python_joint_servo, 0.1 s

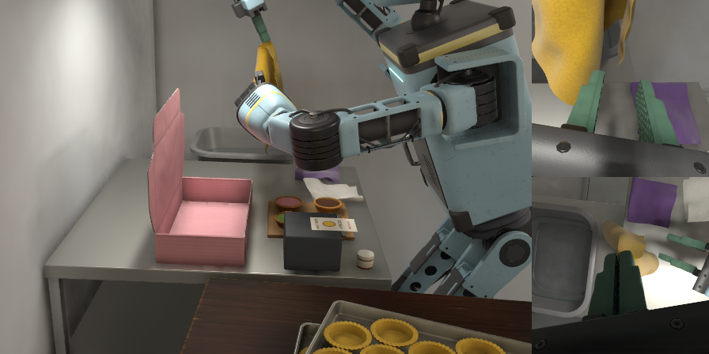R joints 158 15 -129 65 146 -116 -162, 479 -185 372, -42 -15 -90, -33 95 0, 2. L joints 101 22 -84 94 126 -43 -55, 448 -110 163, -23 -87 -44, -97 26 0, 31. Torso joints 432. Base. Camera 460 1450 580, 0 -94 -35, -100 -1 3
right.servo_j([2.765, 0.255, -2.252, 1.130, 2.546, -2.022, -2.833])
right.gripper.move(0.002)
left.servo_j([1.767, 0.391, -1.465, 1.643, 2.193, -0.756, -0.961])
left.gripper.move(0.031)
torso.move(0.432)
base.move(0.000, 0.000, 0.000)

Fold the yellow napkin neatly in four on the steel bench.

right.servo_j([2.763, 0.255, -2.252, 1.131, 2.546, -2.020, -2.833])
right.gripper.move(0.005)
left.servo_j([1.763, 0.339, -1.487, 1.621, 2.172, -0.720, -0.945])
torso.move(0.433)
